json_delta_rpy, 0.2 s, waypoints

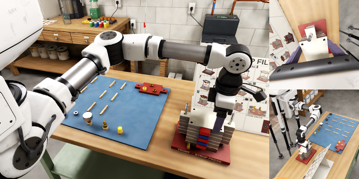R 630 -402 137, 1 0 -100, -100 0 -1, 89. Base. Camera 130 -317 567, 76 32 -57, 37 -93 -3

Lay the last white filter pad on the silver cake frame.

{"arm": {"position": {"x": 0.1, "y": 0.2, "z": 0.1}, "rotation": {"roll": 0.1, "pitch": 0.1, "yaw": 0.1}, "grip": 0.91}, "base": {"forward": -0.1, "left": 0.0, "turn_left": 0.0}}
